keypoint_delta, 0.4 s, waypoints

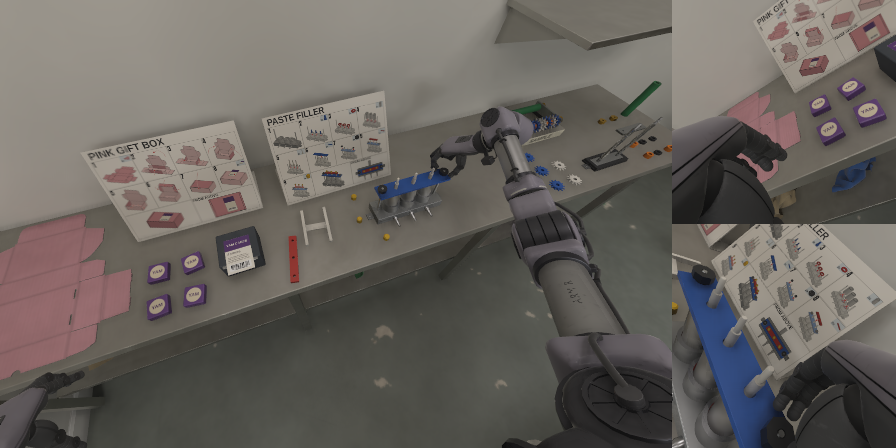R 349 629 600, 0 100 0, -82 0 58, 37, tips 15 21 124, 23 73 125, 5 73 125, -11 40 66, -27 38 60. L -455 560 -34, 0 100 0, 56 0 -83, 96, tips 15 12 123, 26 -105 124, 5 -106 125, -16 -106 122, -40 -102 103. Base. Head -34 58. Camera 775, 0 85 53, 100 0 0

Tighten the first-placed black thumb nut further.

R501500502496499502504499497t500500500i500500500m500500500r500500500l500500500 L500500500 B500500500
